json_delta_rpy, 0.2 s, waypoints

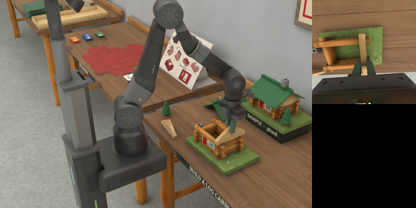R 425 -213 148, 0 0 -100, 3 -100 0, 13. Base. Camera -432 -1228 1036, 39 77 -50, 88 -47 -4

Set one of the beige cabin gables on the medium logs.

{"arm": {"position": {"x": 0.8, "y": -0.6, "z": -8.0}, "rotation": {"roll": 0.0, "pitch": 0.0, "yaw": -0.1}, "grip": 0.00}, "base": {"forward": -0.2, "left": -0.2, "turn_left": 0.0}}
